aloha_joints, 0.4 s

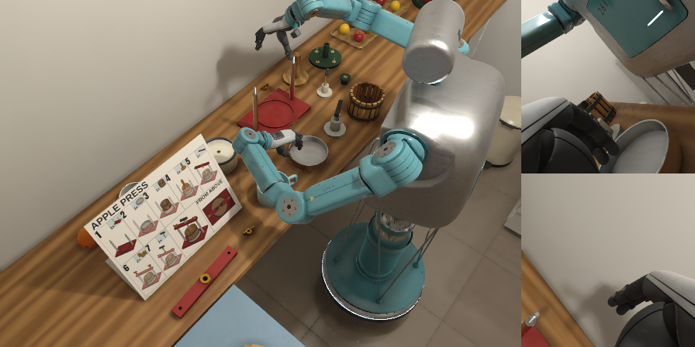R joints 99 13 -62 86 54 -103 60, 558 -44 343, 0 0 -100, 100 0 0, 96, tips 15 -12 123, 21 106 124, 4 106 125. L joints 49 29 -45 80 109 -92 -82, 405 92 73, -21 -35 -91, 46 79 -41, 29, tips 15 -25 125, 21 -69 126, 4 -69 125. Torso joints 338. Base. Camera 17 974 1221, 31 -52 -80, -87 -49 -2
[0.859, 0.499, -0.785, 1.400, 1.897, -1.601, -1.439, 0.30, 0.015, -0.025, 0.125, 0.021, -0.069, 0.126, 0.004, -0.069, 0.125, 1.721, 0.231, -1.084, 1.495, 0.948, -1.804, 1.043, 1.00, 0.015, -0.012, 0.123, 0.021, 0.106, 0.124, 0.004, 0.106, 0.125, 0.338, 0.000, 0.000, 0.000]

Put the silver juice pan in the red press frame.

[0.854, 0.498, -0.788, 1.390, 1.889, -1.597, -1.450, 0.22, 0.015, -0.031, 0.125, 0.021, -0.063, 0.126, 0.004, -0.064, 0.125, 1.720, 0.231, -1.084, 1.495, 0.948, -1.803, 1.043, 1.00, 0.015, -0.012, 0.123, 0.021, 0.106, 0.124, 0.004, 0.106, 0.125, 0.338, 0.000, 0.000, 0.000]
